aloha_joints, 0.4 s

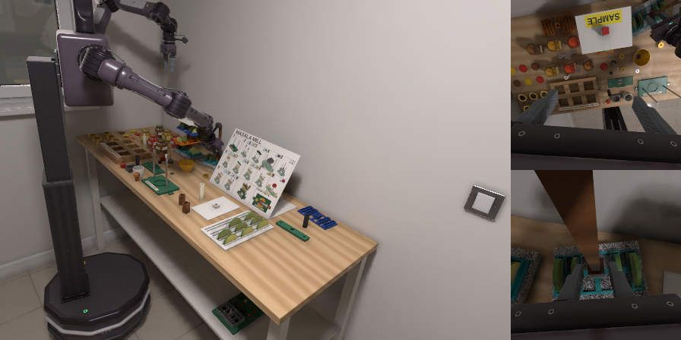R joints 65 23 -97 67 -26 -19 90, 649 -29 85, 53 31 -79, 51 -86 0, 37. L joints 156 32 -135 107 -75 49 149, 444 201 494, 0 0 -100, 0 -100 0, 110. Torso joints 932. Base. Camera -32 -1524 721, 49 78 -40, 87 -49 10
[2.723, 0.561, -2.349, 1.864, -1.312, 0.859, 2.604, 1.00, 1.129, 0.395, -1.691, 1.172, -0.448, -0.335, 1.567, 0.34, 0.932, 0.000, 0.000, 0.000]

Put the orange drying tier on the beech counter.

[2.723, 0.562, -2.349, 1.866, -1.312, 0.857, 2.605, 1.00, 1.196, 0.569, -1.632, 1.473, -0.577, -0.433, 1.649, 0.34, 0.932, 0.000, 0.000, 0.000]
